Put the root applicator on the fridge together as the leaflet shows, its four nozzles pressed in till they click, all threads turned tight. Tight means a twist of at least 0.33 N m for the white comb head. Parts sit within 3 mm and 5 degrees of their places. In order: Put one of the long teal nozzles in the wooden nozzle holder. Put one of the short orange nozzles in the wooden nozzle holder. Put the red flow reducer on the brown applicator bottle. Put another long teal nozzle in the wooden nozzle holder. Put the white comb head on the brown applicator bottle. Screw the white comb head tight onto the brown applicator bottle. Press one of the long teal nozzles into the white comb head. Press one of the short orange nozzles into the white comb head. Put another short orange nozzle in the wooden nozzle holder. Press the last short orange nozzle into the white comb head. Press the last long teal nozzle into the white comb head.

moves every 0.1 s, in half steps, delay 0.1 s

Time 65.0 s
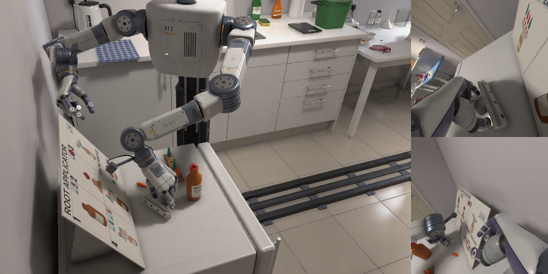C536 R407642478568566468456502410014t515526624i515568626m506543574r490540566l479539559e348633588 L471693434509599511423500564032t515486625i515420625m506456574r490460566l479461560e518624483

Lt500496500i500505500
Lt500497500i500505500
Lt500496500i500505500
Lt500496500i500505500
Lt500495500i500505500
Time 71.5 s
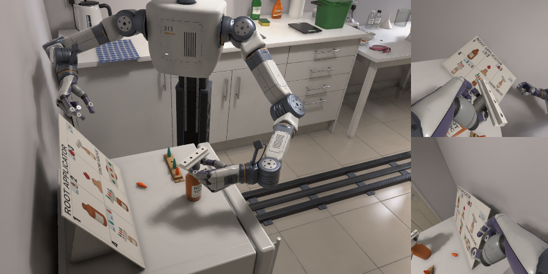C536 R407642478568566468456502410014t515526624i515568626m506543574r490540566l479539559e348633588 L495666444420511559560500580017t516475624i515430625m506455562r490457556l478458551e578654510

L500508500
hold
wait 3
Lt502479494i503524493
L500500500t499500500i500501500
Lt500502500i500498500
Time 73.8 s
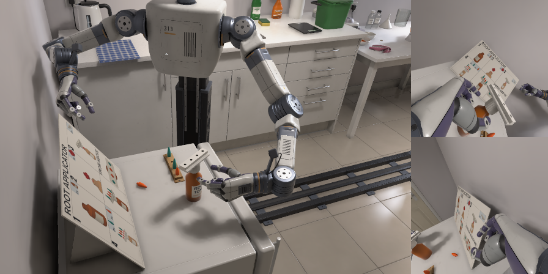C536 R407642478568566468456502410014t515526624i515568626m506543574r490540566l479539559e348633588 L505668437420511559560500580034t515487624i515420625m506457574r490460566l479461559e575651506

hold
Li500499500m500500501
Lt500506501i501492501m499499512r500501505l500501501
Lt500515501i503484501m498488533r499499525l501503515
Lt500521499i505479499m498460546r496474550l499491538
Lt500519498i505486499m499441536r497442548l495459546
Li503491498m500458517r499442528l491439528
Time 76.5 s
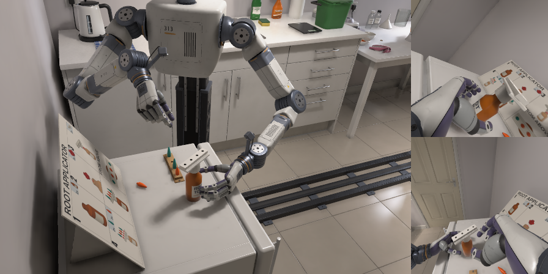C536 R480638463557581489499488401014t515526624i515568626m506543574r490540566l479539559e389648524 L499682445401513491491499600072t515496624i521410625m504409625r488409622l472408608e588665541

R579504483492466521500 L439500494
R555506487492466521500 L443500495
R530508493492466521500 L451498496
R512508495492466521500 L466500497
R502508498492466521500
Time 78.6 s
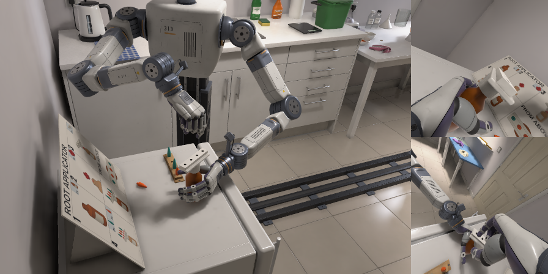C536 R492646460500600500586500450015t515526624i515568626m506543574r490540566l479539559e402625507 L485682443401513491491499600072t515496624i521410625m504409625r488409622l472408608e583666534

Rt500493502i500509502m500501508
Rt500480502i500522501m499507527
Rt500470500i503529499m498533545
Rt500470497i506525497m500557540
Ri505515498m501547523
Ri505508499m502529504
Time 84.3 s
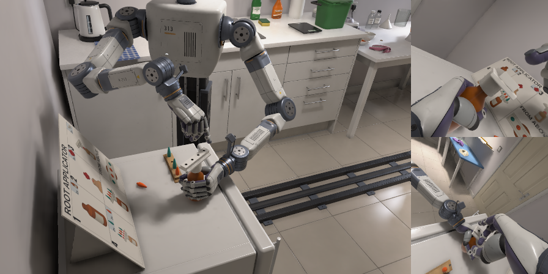C536 R493650460500600500586500449030t515531624i524602626m506551625r490540566l479539559e402628507 L486682443401510491491502600002t517468621i522446622m505456619r488450620l473434609e579671538

R502508502t499503500 L500508502
R502508500t499503500
R502512500t500503500
R502516500t500503500
R502516500t500504500
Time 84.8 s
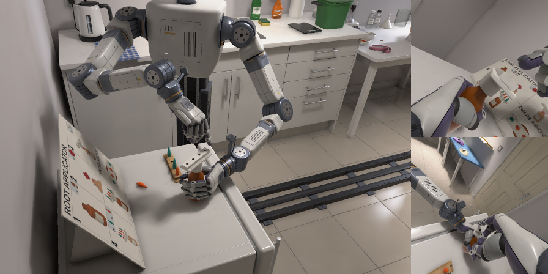C536 R493652461500600500586500449026t515535624i524602625m506551625r490540566l479539559e402629508 L486682444401508491491503600002t517468621i520444623m505457619r489450620l474435609e577672539

R502516500
R502516500t500504500
R500516500t500503500
R500516498t500504500
R500514498t501511496i500495502m500494498r500500499 Lt501470488r500504498l500502499
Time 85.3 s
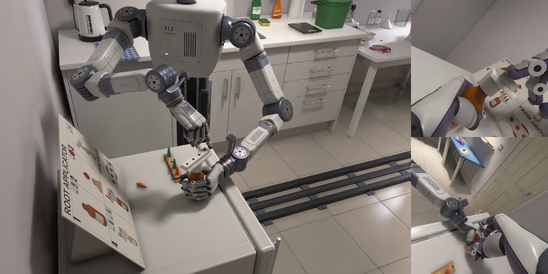C536 R494656461500600500586500449021t515540625i524602625m506551625r490540566l479539559e402631509 L486682444401508491491503600002t516468621i520444623m505457619r489450620l474435609e577672539

R500514498t500501500i500501500m500499500r500500501
R500512498t500501500i500498500
R500512498i500498499r500500501
R506510495i500496500
R527508489i500496500
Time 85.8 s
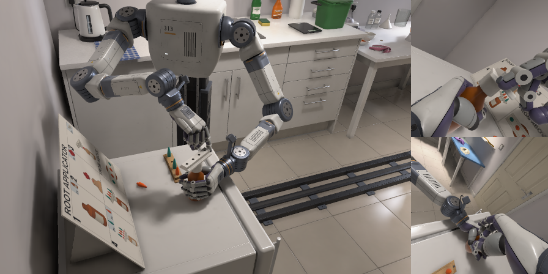C536 R494659461500600500586500449017t516542625i524598626m506551626r490540567l479539559e402633509 L486682444401508491491503600002t516468621i520444623m505457619r488451620l473435608e577672539

R548504479i500496500 Lt501470488m500502498
R562502472t499500500i500496500e560484478
R561502462i500496500m500501500e564478478 Lm499498502r501503499
R553504447i500496499e564470478
R540504430500500500500i500496500e558452477
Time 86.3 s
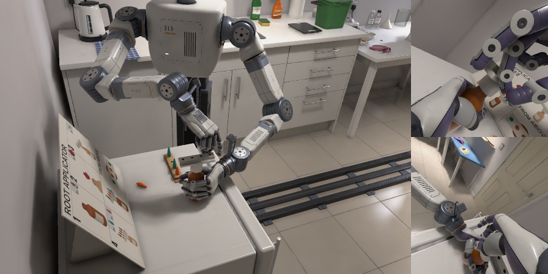C536 R506660455500600500586500450014t516541625i524592626m506549625r490540567l479539559e416629505 L486682444401508491491503600003t516468621i520444623m505457619r488451620l473435608e577672539

R516504416i500495500e546438476 Lt501470488m500501499
R492502414500500500500i500494500e532440481
R465500421e509450489 Lm500503498r500503499
R444500435i500495500e487458493
R426500457i500495500e460472498
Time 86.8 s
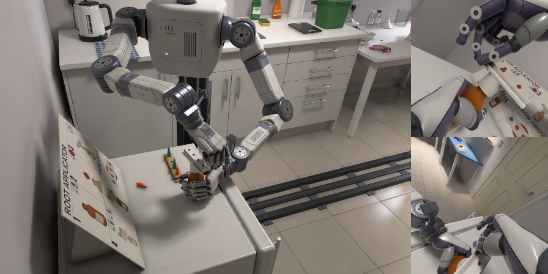C536 R506660436500600501587501450010t516542625i524584625m506551625r490540567l479539559e422615501 L486681444401508491492503600002t516468621i520444623m505457619r488450620l473435608e577672539

R416502480i500495500e436492506
R415502510i500495500e417504512
R426504527i500495500e415506516
R458502522t499498500i500495500 Lt501470489i500514495m501502499l499502500
R485502509i500495500
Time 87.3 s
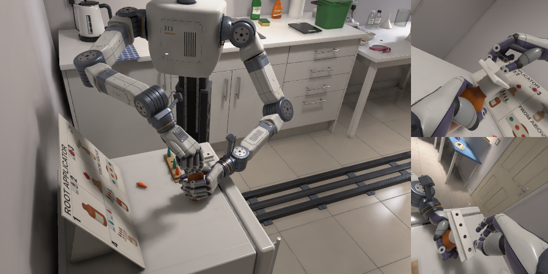C536 R487660436500600500586500450005t516543624i524576625m506551626r490540567l479539559e406615503 L486681444401509491491503600002t515468621i520444623m504457619r488450620l473435608e578672539

Ri500495500
Ri500495500
R500502500i500495500 Lt501469488m499498502l500503500
R490502521i500495500
R477504550i500495500 Lm499500500
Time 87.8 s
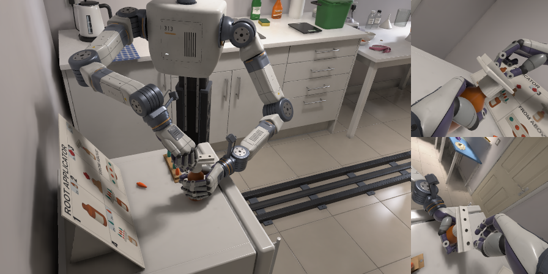C536 R486660437500600500586500450002t515543624i524568625m506551625r490540567l479539559e404615503 L486682444401508491491503600003t515469622i521445623m505456620r488450620l472436608e577672539

R481504574i500495500 Lm500502498
R497502581i500495500
R529502578i500494500
R552502566i500496500
R572504546i501496500e533496487
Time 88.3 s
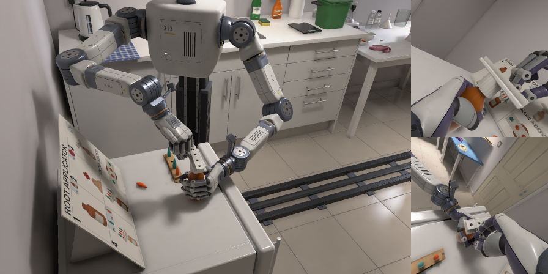C536 R486660454500600500586500449000t516542624i523559625m506551625r490540567l479539559e395616507 L486682444401508491491503600003t515469622i521445623m505457618r488450620l472436608e577672540

R583504525i501497501e556492479
R584502494i501497501
R579504469i500495500 Li499512496m500502499
R565504444t500505499i499497499m500499500r500500499l500500499
R546504428t500506498r500500497l500500498e577490485
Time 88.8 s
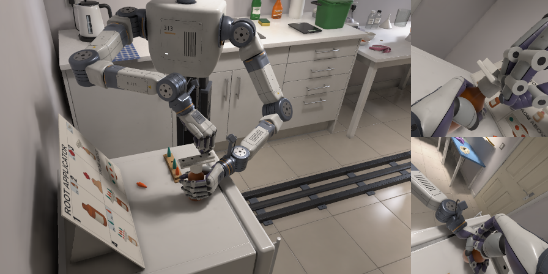C536 R505660455500600500586500450000t516541625i524553626m506549624r490540566l479539559e412615502 L486682444401508491491503600002t515469622i520445623m505458618r488450620l472436609e577672540

R519504418l500500497e561478488
R492502412r500500497e544480494
R467500421r500500497l500501498
R444500433m500499499r500501498
R428500456m500498499r500501498
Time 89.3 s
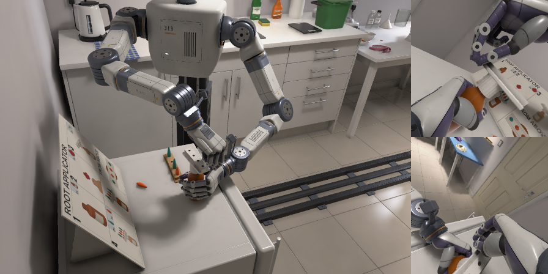C536 R506661437500600501587501450000t516543624i523553625m506550625r490540562l478540556e422612500 L486681444401508491491503600003t515469622i520444623m505458618r488450620l472436608e577672539

R416502478t500512496i499494498m500494497r500501499 Lt502470489m500502498r500502500
R419502509t502526487i497487494m499487492l501500499
R423504533t505538476i495480489m498481487r500501498l501500498
R439504556t505537476i495479489r500500497l500501498 Li500513495r500501500
R458502572t505533478r500501497l500501498
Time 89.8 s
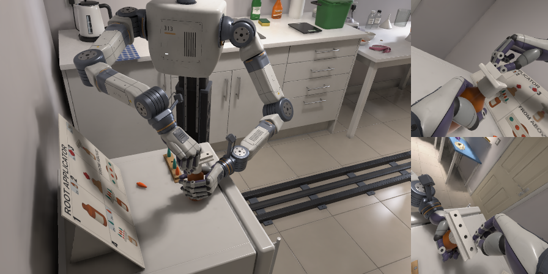C536 R487661437500600500586500450000t516554620i524554625m505541619r490541560l479540554e403614504 L486681444401509491491503600002t515469622i520444623m505459617r488450621l472436608e577672539

R485502578t505527481i495480490m499492495l500501498
R507502572t506527481i495480490r500501498l500501498 Li500510497r500501499l499503499
R522502560
R528502544r499501499
R525502528r499501499 Lr501503499l500503500
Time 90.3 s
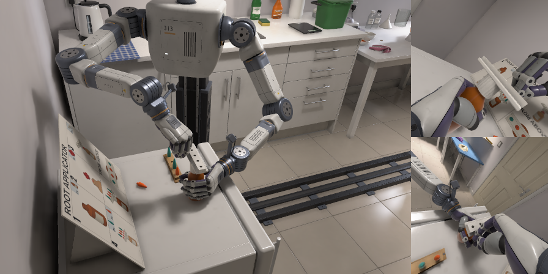C536 R485661454500600500586500450000t515555620i524550624m505540619r490542557l478542551e394615507 L486682444401508491491503600002t515469622i522444623m505459617r487449621l472436608e577672540

R520504516l500500499
R511502507t504519488i496488494m499496497r500501498l500501498
R506502501t503512494i498492497m499500499r500501498
Rt502504498i498496499m499504501r500501498l500501498
Rt501497502i498500501m500505503r500501498
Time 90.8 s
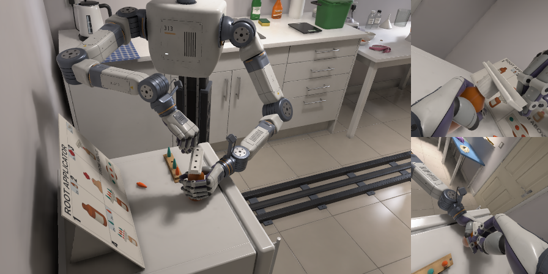C536 R489661457500600500586500450000t515558619i525548623m505541619r490544554l478543549e395615507 L486682444401508491491503600002t516469622i522444623m505459617r488450621l472436608e577672540

Rt501491504i499502501m501506504r500500501l501499501
Rr500498504l501498504
Rt501494502r500498506l501497505
Rt500496502i499499499r500498505l501498505
Rt500497501i498498499m501503503r500499503
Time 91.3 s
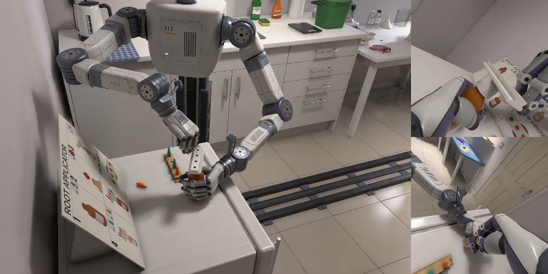C536 R489661457500600500586500450000t516556619i524550625m505543620r490542559l478541553e395615507 L486682444401508491491503600002t516469622i522444623m505459617r488450621l472436608e577672540

Ri499499499m501504503r500500502
R500496498500498500500t500485504i499508501m501514505r500500502l500500502
R500490498500494500500t499470505i500521502m501524505r500500503l500499503
R500482498500488500500t499461505i501525502m501535506r500500503l500499504
R502478496500486500500t499460506i502523503m500534508
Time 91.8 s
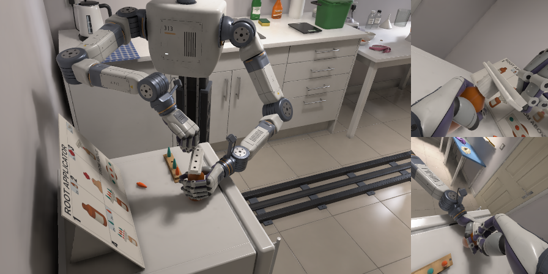C536 R488659457500600500588500453004t516541622i524562625m506557622r490541563l478539558e395614507 L486682444401508491491503600002t516469622i522444623m505459617r488450621l472436608e577672540

R505480491500484500500t498474502i501518501m500522504r500500502 Lt501470489m500502499r500503498
R511484487500482500500i500514500m500508501
R516490478500478500500t500497500i499513499m501505500r500499501
R520498474500478500500i498512499m501502500r500499501 L498508500
R520502472500478500500i499499500m500500499 Li498511497m500501500r500502500
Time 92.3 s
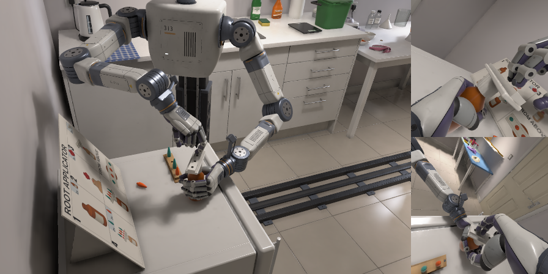C536 R491655454500600500595500468052t515515624i524584625m506579625r490540566l478539560e400614504 L486682444401508491491503600002t516469622i522444623m505459617r488450620l472436608e577672539

R517502470500478500500i500495501m500499500
R517500470500478500500
R517500470500478500500i500497500 Li499514495m499500499r501501500
R518502474500480500500
R514504479500484500500 Lm500502498
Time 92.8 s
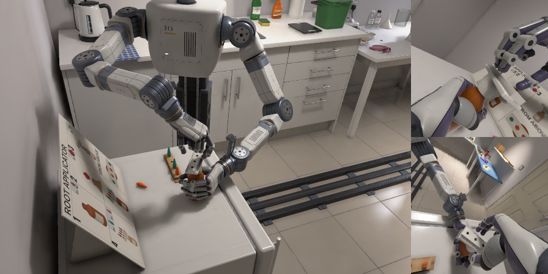C536 R495656447500600500599500487048t515515624i523578626m506578625r490540566l478539560e411614502 L486682444401508491491503600003t516469622i522444624m505458617r488449621l472436608e577672539

R507512487 Li499512496m500504497r500503499
R502520496 Lm501505497r500504498
R498524498500500500500e500506500
R500524498 Lm500502499r500502499
R500520498
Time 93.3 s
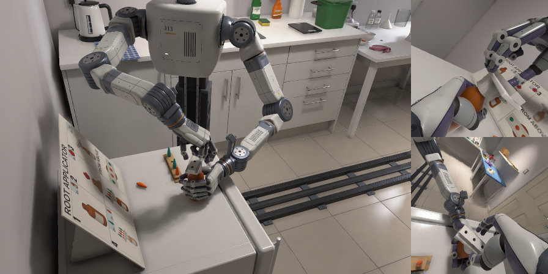C536 R496660446500600500600500491048t515515624i523578625m506578625r490540566l478539560e414616501 L486682444401508491491503600002t516469622i522444623m505459616r488450620l472436608e577672539

R502516498
R500508498
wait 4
Lm500501500
R500502496
hold
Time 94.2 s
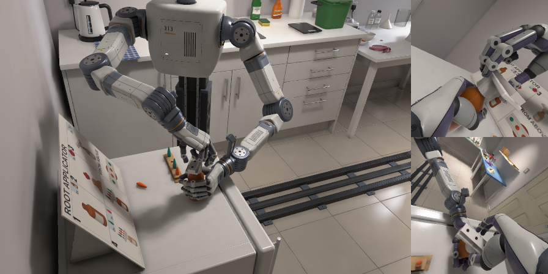C536 R496662446500600500600500491048t515515624i523578625m506578625r490540566l478539560e415617502 L486682444401508491491503600002t516469622i522444623m505459617r487450620l472436608e577672539

hold
hold
Rt500505501i500495500m500495500
hold
Ri500495500m500495500
Rt500505500i500495500m500495500
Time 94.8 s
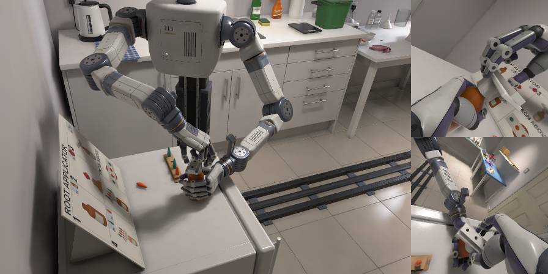C536 R496662445500600500600500491040t515519625i523574625m506574625r490540566l478539560e415617502 L486682444401508491491503600002t516469622i522444623m505459617r487450620l472436608e577672539

Rt500506500i500495500m500495500
Rt500501500i500499500m500495500
Rm500495500 Lt500470489m500502498l500504499
Rt501515497i499493499m500495498r500500499l501500499
Rt503532490i499484496m499488495r500500497l501500498
Rt505546481i498477493m499481491l501500497
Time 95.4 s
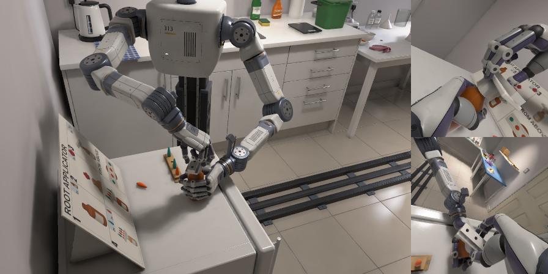C536 R496662445500600500600500490033t515521625i523571626m506569625r490540565l479539559e415617502 L486682444401508491491503600002t516469622i522444623m505459616r487450620l472437608e577672539

R500500500500494500500t505545480i498477492m499480491r500500497
R500500500500480500500t505545480i497476492m499479490r500500497l501500497
R502500500500480500500r500500497e516490497
R502500498500516500500t503544480i497475492r500500497l500500498
R500500498500558500500m500479491r500500497l500500498
